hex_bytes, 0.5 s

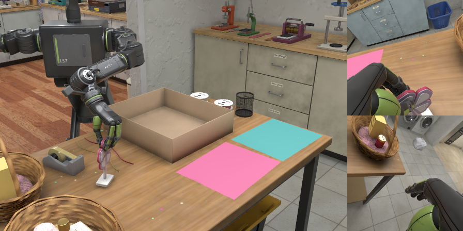R -765 456 1362, 0 100 0, 0 0 -100, 96, tips 15 -12 123, 21 106 124, 4 106 125, -13 107 122, -28 104 102. L -221 557 1046, -10 97 -23, -92 0 38, 0, tips 16 -38 124, 22 -54 126, 4 -52 124, -13 -49 122, -27 -50 109. Camera 699, 0 40 92, 100 1 0

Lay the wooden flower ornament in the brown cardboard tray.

8027FD7FE8008008000008008008008008008008008008008008008008008008007397E235D6C8753913FFF800800800800800800800800800800800800800800800
